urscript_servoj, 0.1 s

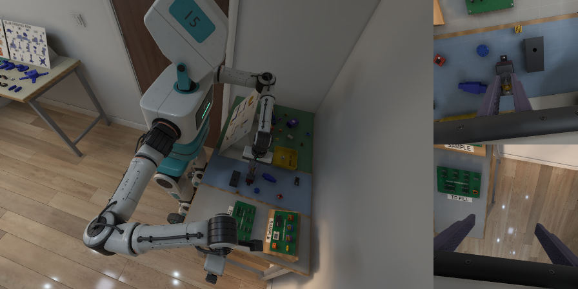R joints 145 86 -126 104 98 -108 17, 358 -483 263, 0 0 -100, 0 -100 0, 128. L joints 91 5 -103 90 91 -77 -6, 409 -39 80, 0 0 -100, -100 1 0, 21. Torso joints 382. Base. Camera 368 -598 971, -16 59 -79, 95 30 3
servoj([2.5305, 1.5058, -2.1954, 1.8080, 1.7063, -1.8820, 0.3049]) # right
rq_move(0) # right
servoj([1.5948, 0.0893, -1.8055, 1.5671, 1.5963, -1.3408, -0.1088]) # left
rq_move(212) # left
set_torso([0.382])
set_base([0.000, 0.000, 0.0000])

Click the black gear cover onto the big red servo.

servoj([1.6059, 0.0894, -1.7951, 1.5793, 1.6045, -1.3518, -0.0986]) # left
set_base([0.000, 0.000, 0.0003])
